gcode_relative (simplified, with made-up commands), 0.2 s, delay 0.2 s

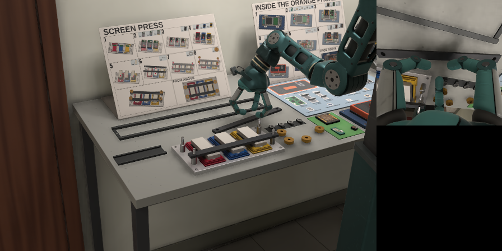R 420 197 891, 0 0 -100, -2 -100 0, 37, tips 0 -27 137, 23 13 136, -23 13 137. Base. Camera -949 647 1596, 87 -16 -46, -17 -98 1

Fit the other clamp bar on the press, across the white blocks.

G91 G1 X5.3 Y2.1 Z-8.8 A0.0 B0.0 C-0.8 S36.7
